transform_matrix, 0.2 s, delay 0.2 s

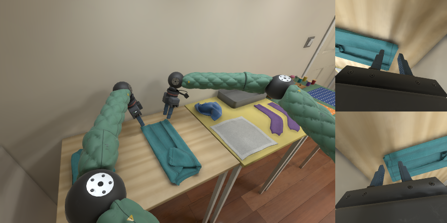R 935 -119 899, -3 33 -94, -96 26 12, 38. L 978 31 900, -19 -27 -95, 96 -25 -12, 39. Base. Camera 384 352 1464, 61 -52 -60, -65 -76 1
right matrix: -0.280 -0.959 -0.030 0.935 -0.910 0.256 0.327 -0.119 -0.306 0.119 -0.944 0.899; gripper: 0.038
left matrix: 0.208 0.960 -0.187 0.978 0.930 -0.253 -0.265 0.031 -0.302 -0.118 -0.946 0.900; gripper: 0.039
base: 0.000 0.000 0.000

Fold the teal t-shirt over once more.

right matrix: -0.280 -0.959 -0.032 0.940 -0.917 0.258 0.303 -0.115 -0.283 0.114 -0.952 0.883
left matrix: 0.211 0.961 -0.178 0.978 0.936 -0.251 -0.246 0.022 -0.281 -0.115 -0.953 0.884
